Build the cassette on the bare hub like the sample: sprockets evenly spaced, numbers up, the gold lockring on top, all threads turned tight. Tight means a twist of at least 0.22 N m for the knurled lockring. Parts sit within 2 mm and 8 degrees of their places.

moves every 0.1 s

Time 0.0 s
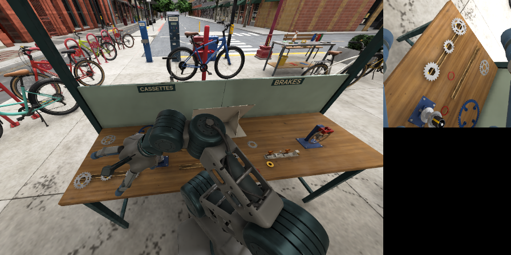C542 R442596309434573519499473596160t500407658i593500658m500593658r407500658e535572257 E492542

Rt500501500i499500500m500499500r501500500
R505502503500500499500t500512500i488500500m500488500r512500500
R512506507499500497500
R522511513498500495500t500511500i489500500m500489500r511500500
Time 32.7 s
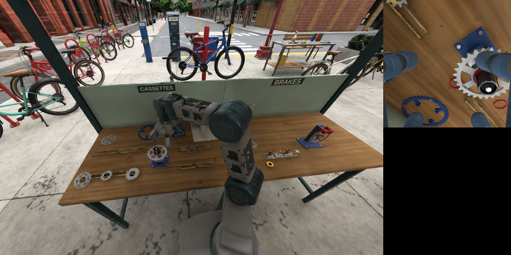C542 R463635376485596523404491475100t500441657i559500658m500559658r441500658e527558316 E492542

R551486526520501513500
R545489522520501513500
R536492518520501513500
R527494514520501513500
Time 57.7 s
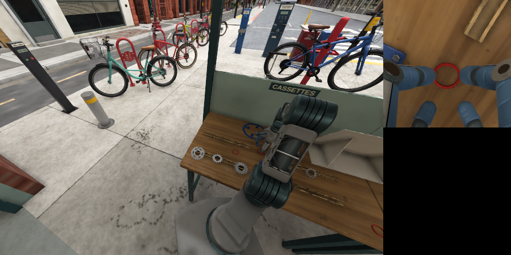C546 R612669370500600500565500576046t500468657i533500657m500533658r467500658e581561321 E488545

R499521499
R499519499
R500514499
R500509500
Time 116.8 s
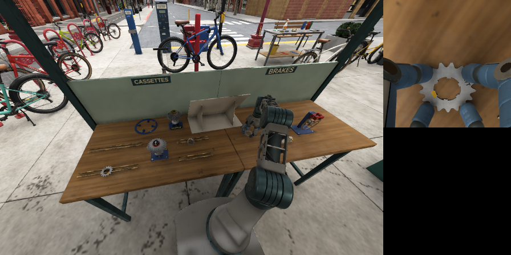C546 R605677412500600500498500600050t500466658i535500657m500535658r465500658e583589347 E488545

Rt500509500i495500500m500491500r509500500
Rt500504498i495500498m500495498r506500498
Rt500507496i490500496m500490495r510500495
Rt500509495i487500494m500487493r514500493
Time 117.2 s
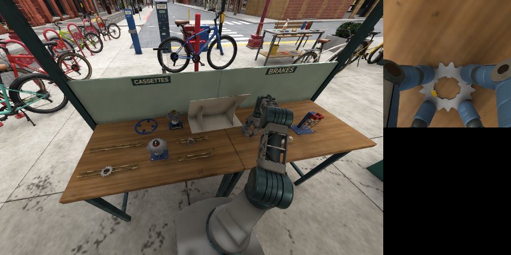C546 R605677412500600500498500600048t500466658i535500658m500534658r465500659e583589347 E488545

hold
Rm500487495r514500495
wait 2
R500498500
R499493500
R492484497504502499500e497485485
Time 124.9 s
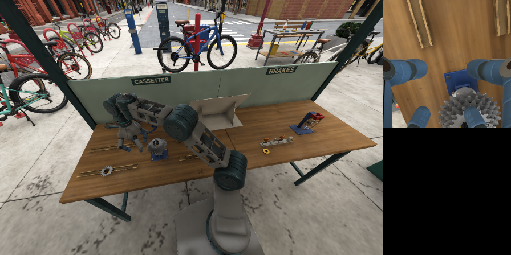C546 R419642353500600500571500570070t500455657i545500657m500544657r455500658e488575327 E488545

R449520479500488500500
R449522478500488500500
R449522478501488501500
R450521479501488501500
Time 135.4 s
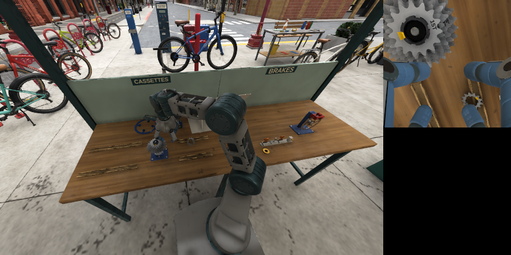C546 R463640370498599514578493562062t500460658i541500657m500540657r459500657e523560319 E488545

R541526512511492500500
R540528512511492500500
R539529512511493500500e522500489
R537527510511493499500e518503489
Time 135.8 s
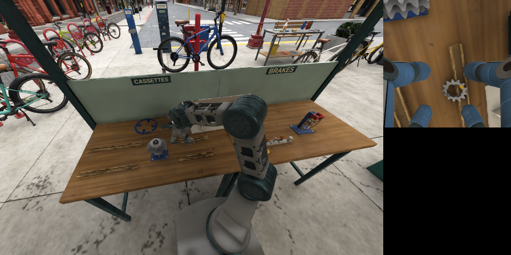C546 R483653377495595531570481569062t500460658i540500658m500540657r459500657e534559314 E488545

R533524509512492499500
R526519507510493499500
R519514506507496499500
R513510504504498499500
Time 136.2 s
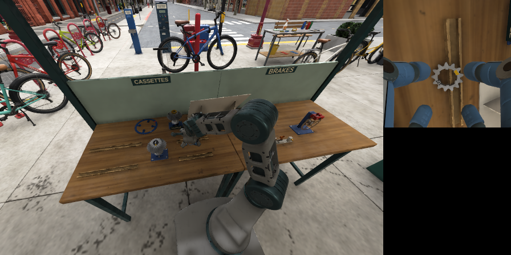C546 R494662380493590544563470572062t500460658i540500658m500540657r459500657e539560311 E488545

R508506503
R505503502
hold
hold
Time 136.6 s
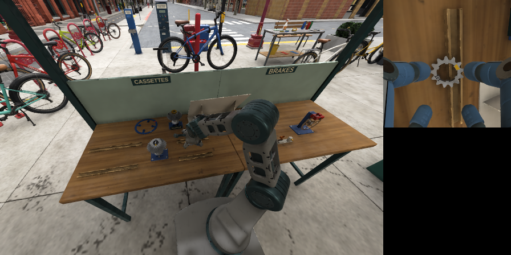C546 R497663381493589545562469572062t500460658i540500658m500540657r459500657e539560312 E488545

hold
R499507503501496499500
R499515507501492497500
R499520510501493497500
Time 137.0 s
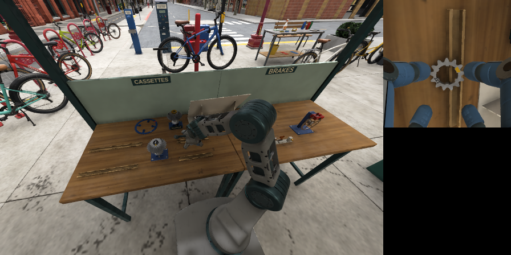C546 R496666383492589545557467575062t500460658i540500658m500540657r459500657e538561314 E488545

R498520511
R499518509
R499514506
R499509504
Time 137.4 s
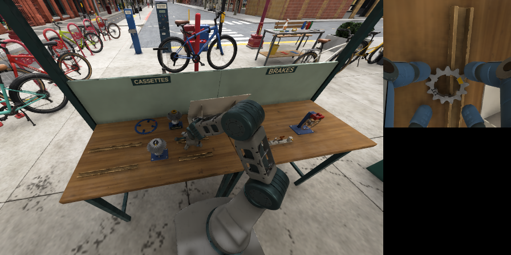C546 R496674386492589545555466576061t500460657i540500658m500540657r459500657e534565319 E488545

R500505503
R500505502
Rt500504501i494500500m500494500r505500500
Rt500510501i488500500m500488500r511500501
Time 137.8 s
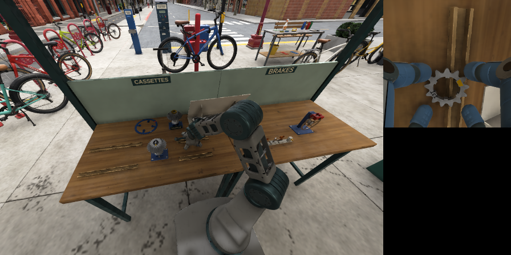C546 R495674387491589545555466577060t500462657i540500658m500540657r460500657e533566320 E488545

Rt500510501i488500500m500488500
Rt500511500i488500500m500488500r511500500
R501502501t500505500i491500500m500492500r509500500
Rt500504499i493500498m500494498r506500498
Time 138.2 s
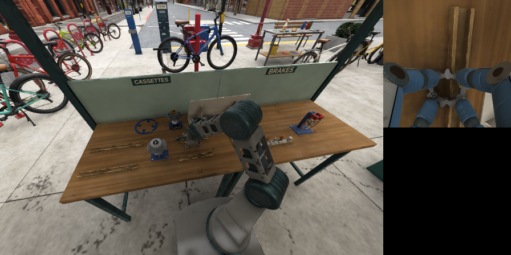C546 R495675387491589545555466577034t500474658i527500658m500527658r472500658e533566320 E488545

Rt500506497i490500496m500490496r510500496
Rt500509496i487500494m500487494r513500494
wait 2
R501499501
R500493501499499499500
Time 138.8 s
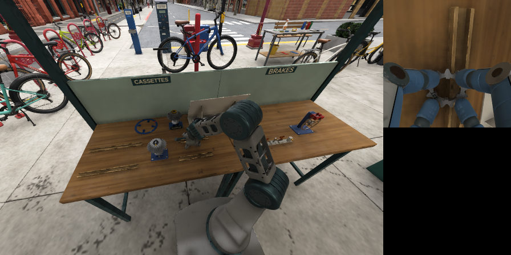C546 R496675387492589546555466576034t500474657i527500658m500527658r472500658e534566319 E488545

R495483499499492496500t500507497i489500495m500489495r511500495
R490475496498484492500t500506497i491500496m500491496r509500496
R484474493497474487500i490500496r510500496
R479477492496467484500t500507498i489500496m500489496r511500496
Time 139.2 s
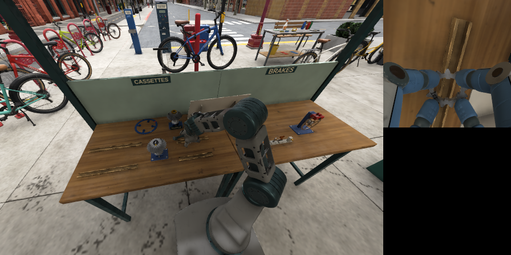C546 R492666385492591541532463587034t500474657i527500658m500527657r472500657e535562317 E488545

R477479491496464483500t500508497i487500495m500488495r513500495
R477479491496463484500m500487495
R477480490495462485500
R476481490495462486500
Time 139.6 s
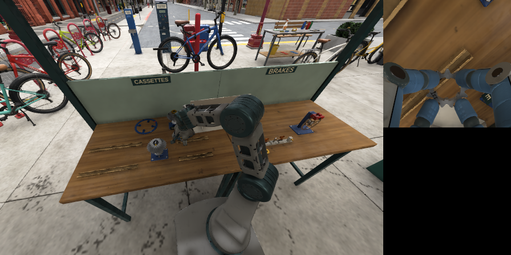C546 R482657381494595532474468591034t500474657i527500658m500527658r472500657e532560318 E488545

R476480490495461487500
R476480490495461488500
R477480491495461489500
R477481491494461490500
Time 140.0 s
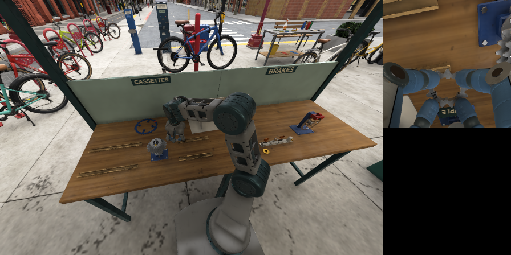C546 R472649377496598522424483563034t500474657i527500658m500527658r472500657e526560319 E488545

R476481490494461491500e485505506
R475482490494460492500
R475484489494460494500
R473487489494460495500
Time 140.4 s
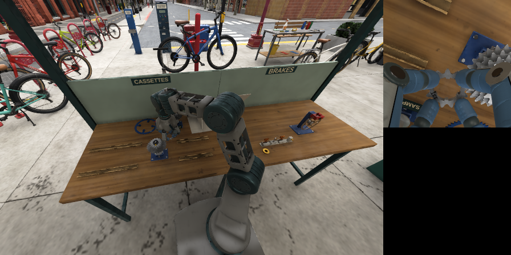C546 R462641372498599511401496511034t500474657i527500658m500527658r472500657e520561322 E488545

R472491489494460496500
R471494488494462496500
R472499487495470497500
R473503488496480499500
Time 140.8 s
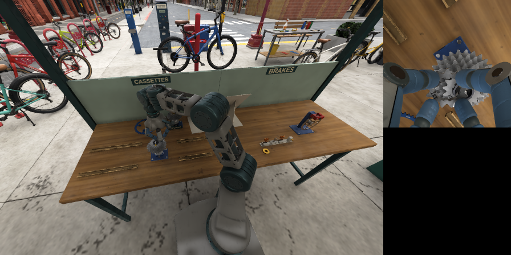C546 R452638367500600503407501464034t500474657i527500658m500527658r472500657e510563326 E488545

R480507491498490500500
R489509495i489500496m500489496r511500496
R496507498t500506498i491500497m500491497r509500497
R500504500
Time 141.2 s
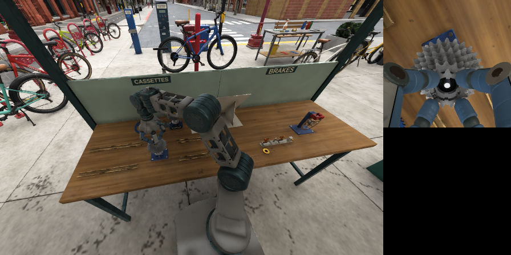C546 R445641364500600500413500451034t500474657i527500658m500527658r472500657e505565327 E488545

Ri491500496m500491496
hold
R500500500
hold
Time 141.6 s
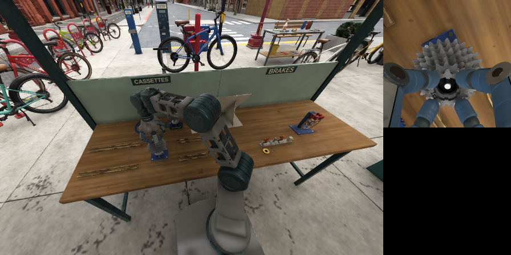C546 R445642364500600500413500452034t500474657i527500658m500527657r472500658e505565327 E488545

hold
R500502500
R501503499
R501504499
R500503500
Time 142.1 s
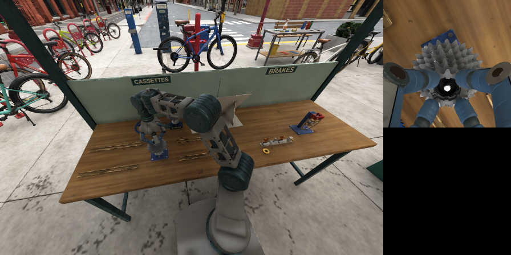C546 R445643364500600500412500452034t500474657i527500658m500527657r472500658e505565327 E488545

R500504500
R500503500
hold
R500500500
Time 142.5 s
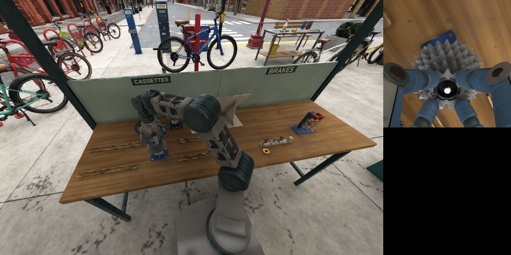C546 R445644364500600500412500452034t500474657i527500658m500527657r472500658e505566327 E488545

hold
hold
R500501500
R500502500
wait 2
Rt500505498m500492497
Rt500501499i496500498m500497498r504500498
Rt500496500i502500500m500502500r499500500
Rt500495500i504500500m500504500r497500500
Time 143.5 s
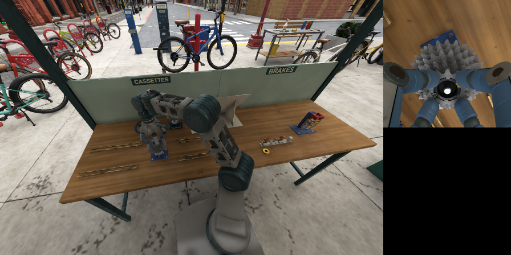C546 R445645364500600500412500452034t500474657i527500657m500527657r472500657e505566327 E488545

Rt500494500i505500500m500505500r496500500
Rt500497500m500505500
R500501500i504500500r496500500
Ri501500500m500501500
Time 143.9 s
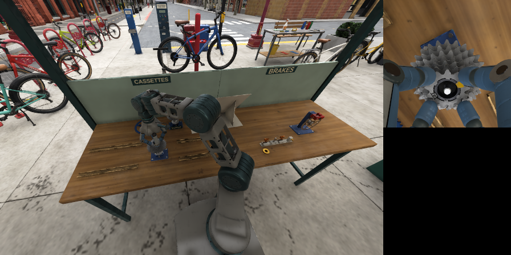C546 R445645364500600500412500452045t500468657i532500657m500532657r469500657e505566327 E488545

R500497500t500497500i503500500m500503500r493500500
R500489500r493500500
R509485500500501500500r496500500
R524487501500504500500r500500501
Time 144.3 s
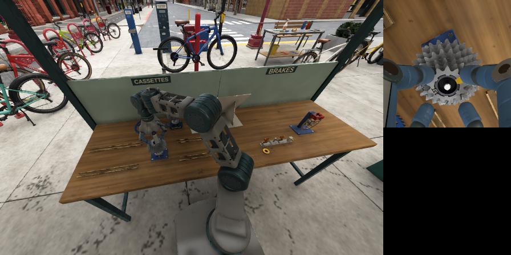C546 R445642364500600500412500452049t500466657i534500657m500534657r463500657e507565326 E488545

R541492502500507500500r502500500
R553497502500510500500
R560502502499513500500
R562506502499513500500r501500500e546493487
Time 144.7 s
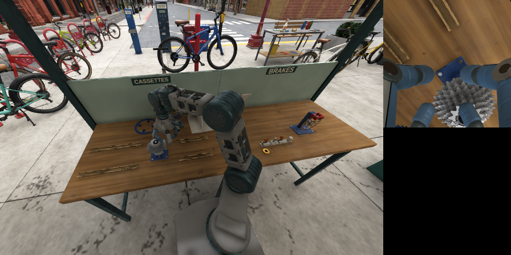C546 R466640365500600500406500465050t500465657i535500657m500535657r464500657e523559322 E488545

R561508502500513500500
R561509501500513500500
R560509501499513499500
R561509502499512499500
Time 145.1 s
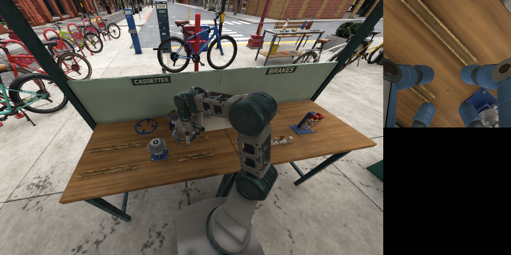C546 R489643365499600500402499481050t500465657i535500657m500535657r465500657e540557316 E488545

R561508503500512500500
R561508502500513500500
R561509502500513499500
R560509502500513499500
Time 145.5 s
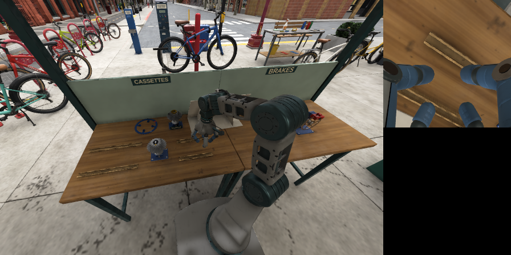C546 R518647366499600500400499502050t500465657i535500657m500535657r465500657e552555309 E488545

R560509502500513499500
R561509501500512500500
R561509502500512500500
R561509502500513500500
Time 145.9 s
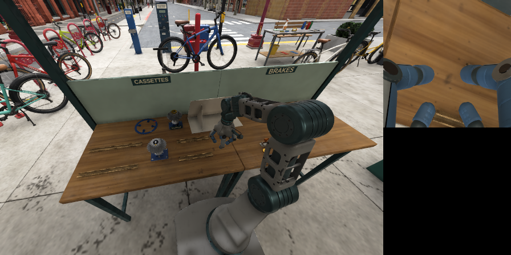C546 R544651367499600500402499520050t500465657i535500657m500535657r465500657e561554305 E488545

R560509502500513499500
R560509502500513499500e519505499
R560508502500513499500
R561509502500513500500
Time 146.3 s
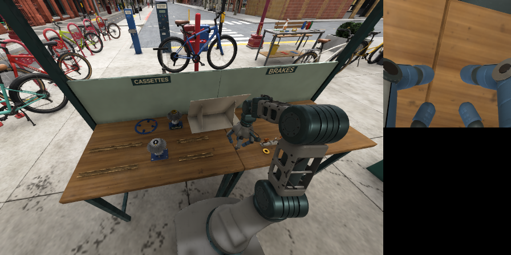C546 R569655368500600500408500538050t500465657i535500657m500535657r465500657e569556305 E488545

R560509503500513500500
R560509502500513499500
R560509501501512499500
R560509502501512499500
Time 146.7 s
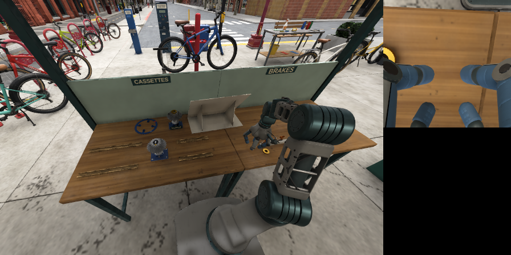C546 R595659369499600500416500555050t500465657i535500657m500535657r465500657e578559308 E488545

R555508502500513499500
R545507502500513499500
R533505501500511499500
R523504501500508499500
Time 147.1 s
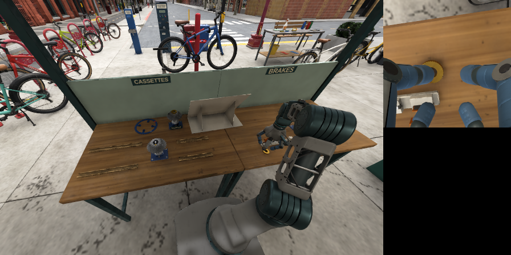C546 R615662369500600500427500569050t500465657i535500657m500535657r465500657e587564312 E488545

R516503501501505500500e510507501
R510503501
R506502499
R502501500500500499500
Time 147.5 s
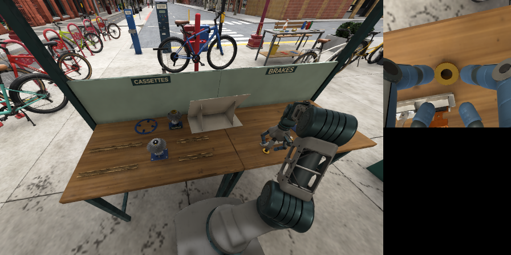C546 R620663370499600500430499572050t500465657i535500657m500535657r465500657e590566313 E488545

hold
hold
hold
R499507500
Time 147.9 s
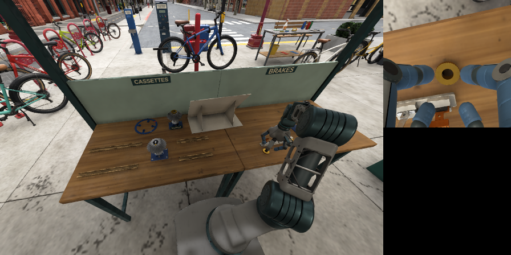C546 R620663370500600500431500572050t500465657i535500657m500535657r465500657e590566313 E488545

R499514500
R500520500
R500522501
R500519500
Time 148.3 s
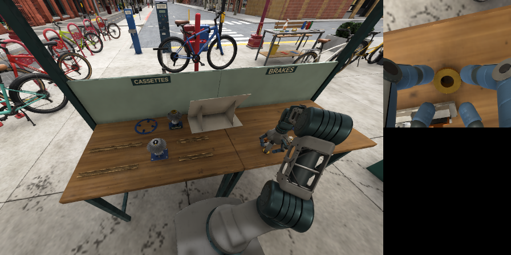C546 R620670370500600500430500572050t500465657i535500657m500535657r465500657e591568315 E488545

R500514500
R500509500
R500506499
R500503500
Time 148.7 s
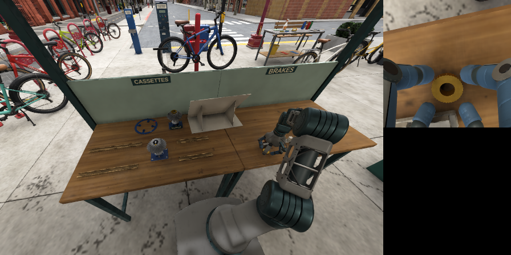C546 R620675370500600500431500572050t500465657i535500657m500535657r465500657e592570317 E488545

hold
hold
Rt500504500i496500500m500496500r504500500
hold
Rt500504500i496500500r504500500
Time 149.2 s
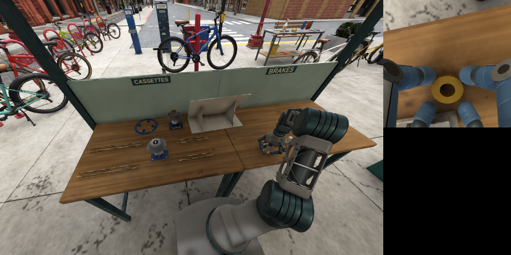C546 R620676370500600500431500572045t500468657i532500657m500533657r467500657e592570317 E488545

Rt500504500i496500500m500496500r504500500
Rt500504500i496500500m500496500r504500500
Rt500504500i496500500m500496500r504500500
Rt500504500i496500500m500496500r504500500
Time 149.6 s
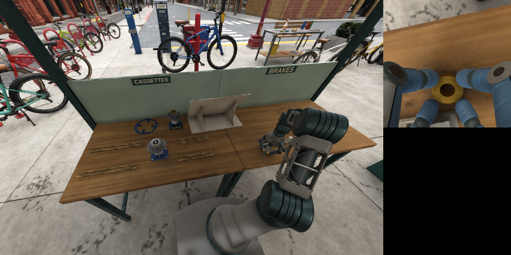C546 R620676370500600500431500572036t500473657i528500657m500528657r472500657e592570317 E488545

Rt500504500i496500500m500496500r504500500
Rt500504500i496500500m500496500r504500500
Rt500499500i501500500m500501500r505500500
Rt500502499i496500498m500496498r504500498
Rt500505498i492500497m500492497r507500497
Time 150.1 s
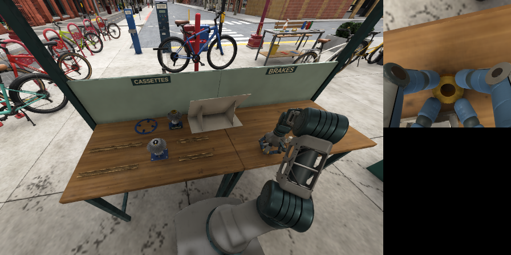C546 R620676370500600500431500572033t500475657i527500658m500527657r475500658e592570317 E488545

Ri491500497m500492497r506500497
hold
Rt500504499i494500498m500494498r505500498
Rt500504499i494500498m500494498r505500498
Rt500504498i493500497m500493497r506500497
Rt500504498i492500497m500492497r508500497
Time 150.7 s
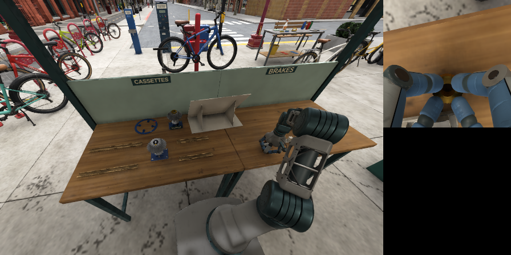C546 R620675370500600500431500572022t500480656i520500656m500521656r480500655e592570317 E488545

R500499500i491500496m500491496r509500496
R500495500t500505497i490500495m500490495r510500495
R496488500500497500500t500506497i489500495m500489495
R488481500500491500500
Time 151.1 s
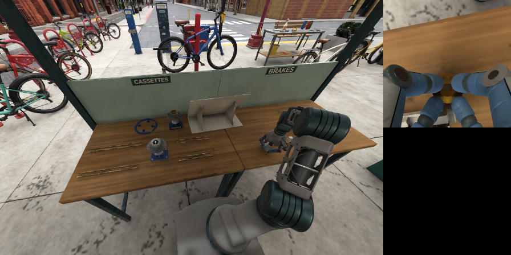C546 R619672370500600500428500570021t500480655i520500656m500521656r480500655e591569316 E488545

R473480499500483500500
R457483499500477500500
R446487498500474500500
R441488498500472500500
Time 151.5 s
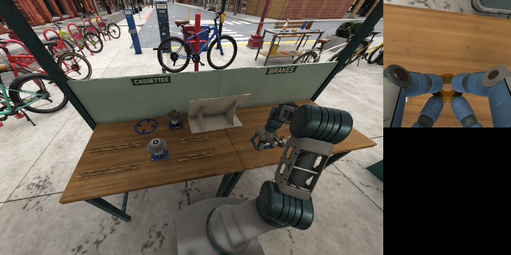C546 R603666369500600501411500546021t500480655i520500656m500521656r480500655e582562311 E488545

R440488498499472500500
R440488498499472501500e478492490
R440488499499473501500e480494490
R440488498500473501500
